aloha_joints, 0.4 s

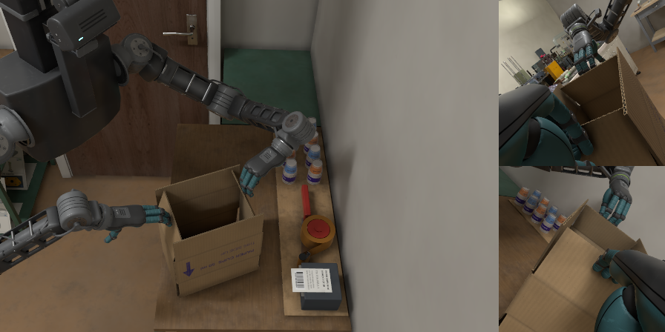R joints 30 55 -30 136 72 -68 -1, 405 -114 253, 8 14 -99, 49 86 17, 96, tips 15 -36 106, 21 129 107, 4 129 109, -13 129 106. L joints 50 30 -23 78 101 -101 -66, 550 179 276, -6 -34 -94, 18 92 -34, 8, tips 15 -34 124, 21 -56 125, 4 -57 125, -12 -60 122. Torso joints 428. Base. Camera 1058 -551 1398, -37 54 -76, 79 61 5
[0.865, 0.532, -0.406, 1.365, 1.758, -1.756, -1.147, 0.08, 0.015, -0.034, 0.124, 0.021, -0.056, 0.125, 0.004, -0.057, 0.125, -0.012, -0.060, 0.122, 0.517, 0.952, -0.518, 2.371, 1.248, -1.187, -0.014, 1.00, 0.015, -0.036, 0.106, 0.021, 0.129, 0.107, 0.004, 0.129, 0.109, -0.013, 0.129, 0.106, 0.428, 0.000, 0.000, 0.000]

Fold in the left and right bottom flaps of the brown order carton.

[0.758, 0.506, -0.429, 1.495, 1.719, -1.665, -1.107, 0.12, 0.015, -0.034, 0.125, 0.022, -0.062, 0.126, 0.004, -0.060, 0.126, -0.012, -0.061, 0.122, 0.565, 0.797, -0.665, 2.270, 1.089, -1.188, -0.003, 1.00, 0.015, -0.036, 0.106, 0.021, 0.130, 0.107, 0.004, 0.131, 0.108, -0.013, 0.131, 0.105, 0.428, 0.000, 0.000, 0.000]
